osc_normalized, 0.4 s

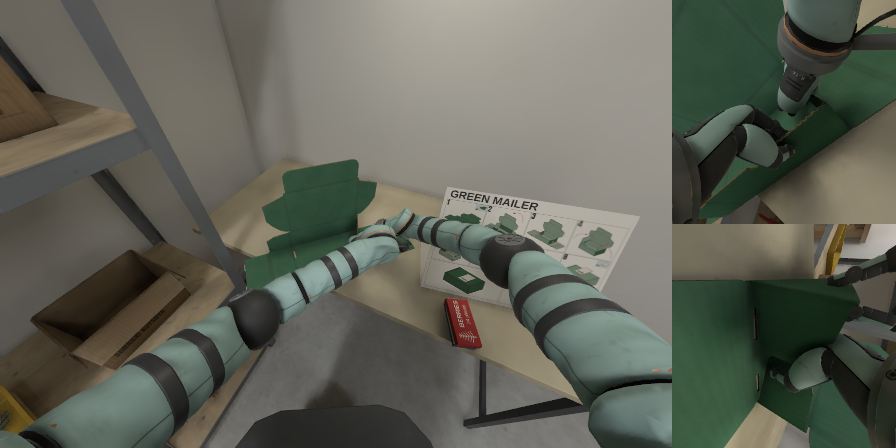R 651 -106 23, 71 22 -67, -40 91 -13, 0, tips 17 35 102, 18 45 105, 3 39 104. L 539 -89 57, 1 1 -100, -92 -40 -1, 0, tips 13 -35 102, 18 -44 105, 2 -46 105. Base. Head -3 39. Camera 130 -4 613, 71 -4 -71, -5 -100 0

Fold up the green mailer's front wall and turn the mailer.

[-0.020, 0.019, 0.000, 0.000, -0.009, 0.098, 1.00, 0.000, 0.000, 0.000, 0.000, 0.000, 0.000, 0.000, 0.000, 0.000, -0.027, -0.026, 0.000, 0.004, 0.006, 0.094, 1.00, 0.000, 0.000, 0.000, 0.000, 0.000, 0.000, 0.000, 0.000, 0.000, 0.000, 0.000, 0.000, 0.000, 0.000]
